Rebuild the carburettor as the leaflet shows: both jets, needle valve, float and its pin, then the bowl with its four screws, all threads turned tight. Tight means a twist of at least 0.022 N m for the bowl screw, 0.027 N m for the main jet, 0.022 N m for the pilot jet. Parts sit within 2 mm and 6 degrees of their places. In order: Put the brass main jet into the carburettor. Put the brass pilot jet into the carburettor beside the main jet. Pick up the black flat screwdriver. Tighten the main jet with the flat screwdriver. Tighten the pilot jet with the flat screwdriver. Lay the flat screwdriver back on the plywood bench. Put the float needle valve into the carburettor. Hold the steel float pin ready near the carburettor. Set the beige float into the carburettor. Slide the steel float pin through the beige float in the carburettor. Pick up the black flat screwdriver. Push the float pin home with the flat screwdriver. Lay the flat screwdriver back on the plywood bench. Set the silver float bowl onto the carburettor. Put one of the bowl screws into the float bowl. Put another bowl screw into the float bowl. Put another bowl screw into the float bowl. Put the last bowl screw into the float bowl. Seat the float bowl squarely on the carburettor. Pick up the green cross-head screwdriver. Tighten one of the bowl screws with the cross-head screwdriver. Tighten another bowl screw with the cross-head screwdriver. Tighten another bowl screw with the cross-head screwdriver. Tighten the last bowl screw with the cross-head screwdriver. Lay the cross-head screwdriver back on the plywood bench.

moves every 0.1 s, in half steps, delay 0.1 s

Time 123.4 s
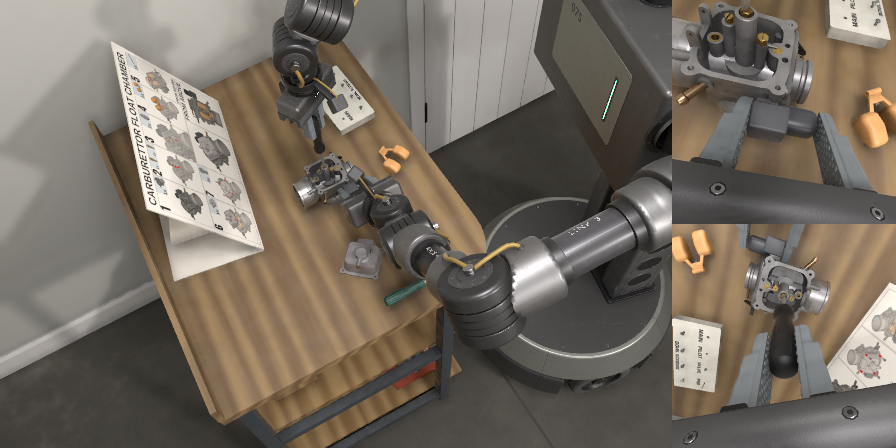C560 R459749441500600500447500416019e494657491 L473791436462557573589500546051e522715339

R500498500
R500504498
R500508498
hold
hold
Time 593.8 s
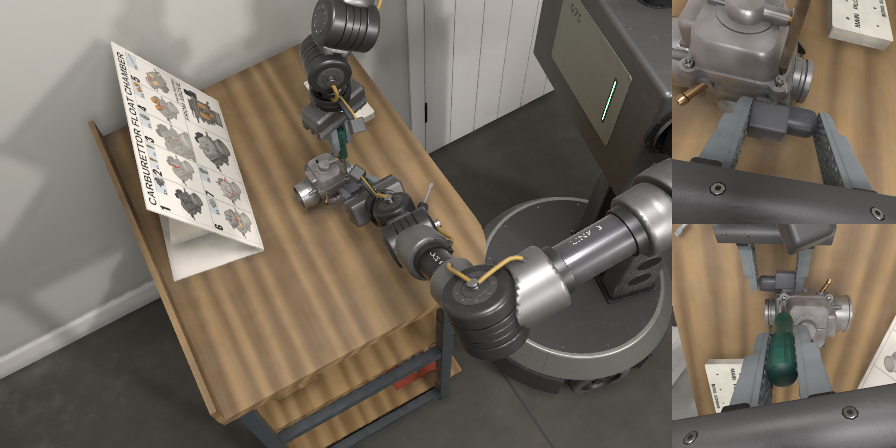C560 R471755437500600500427500431018e495657490 L474791437460558571587500549050e523719337

R500502500
R500504500
R500506500
R500508500
hold
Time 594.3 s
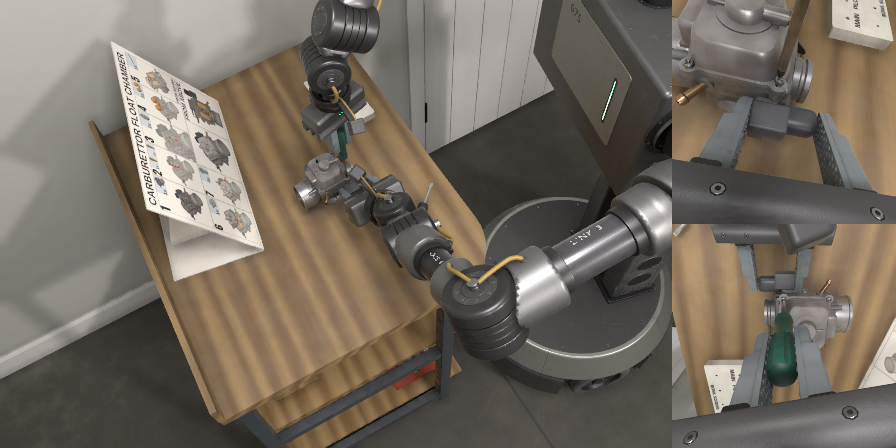C560 R470757437500600500427500432018e494658490 L474791437460558571587500549050e523719336

R500504500
hold
hold
R500502500500546500500
R500504500500594500500
R500504500500624500500
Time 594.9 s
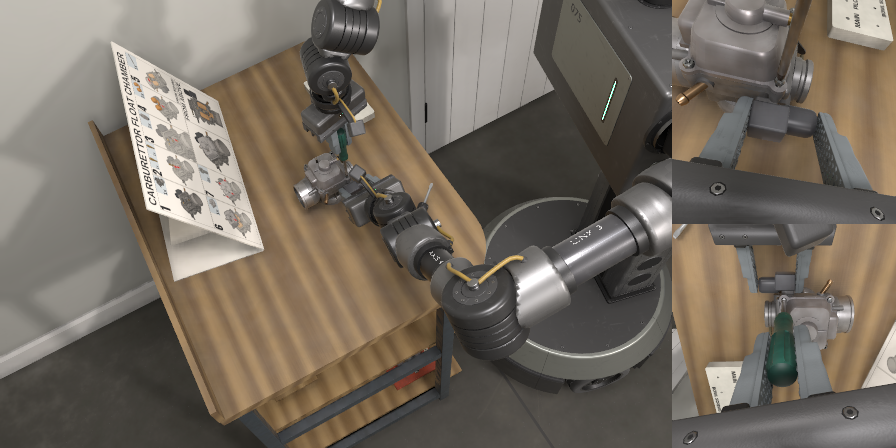C560 R471757437500600500421500438018e494659490 L474791437460558571587500549050e523719337

R500504500500628500500
R502504500500628500500
R502504500500628500500
R502504500498628500500e486524510
R500504500498628500500
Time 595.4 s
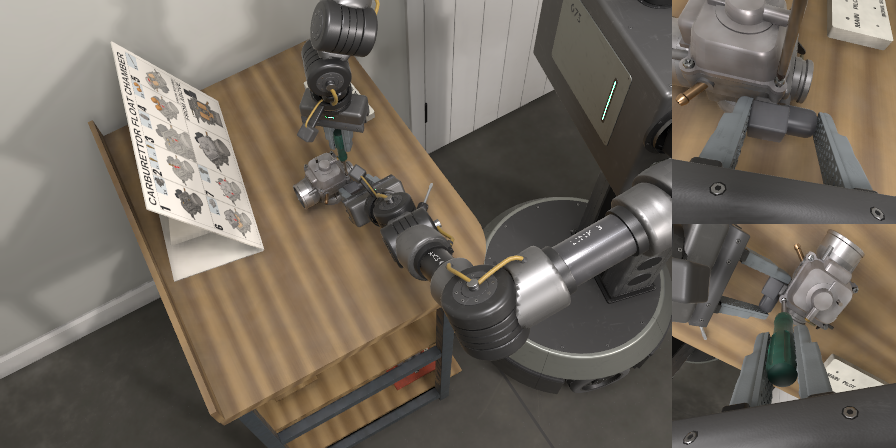C560 R471757437499600500412499547018e489666493 L474791437460557572587500549050e523719336

R500504500498626500500
R500504498500628500500
R500504498500628500500e496508499
R500504498498628500500
R500504498498628500500e502494500
